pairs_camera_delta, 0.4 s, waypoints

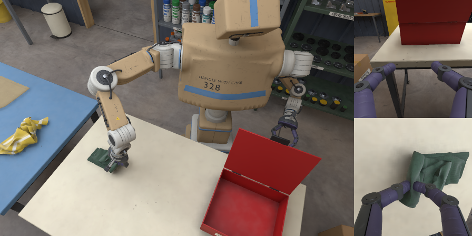R -272 201 1044, -25 45 86, -84 -54 4, 1, tips 0 -11 143, 0 7 143. L 512 119 1100, -41 82 -40, -91 -34 23, 58, tips 0 38 146, 0 -37 147. Base. Camera 1025, 1 -60 -80

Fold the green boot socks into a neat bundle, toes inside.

R: position x=-33 y=-25 z=-4 rotation rx=-8.4 ry=+13.3 rz=-7.1 grip=-1 thumb thumb_x=+0 thumb_y=+25 thumb_z=-14 index index_x=+0 index_y=-32 index_z=-22 | L: position x=-1 y=-1 z=+0 grip=+1 thumb thumb_x=+0 thumb_y=+1 thumb_z=+0 index index_x=+0 index_y=-1 index_z=+0
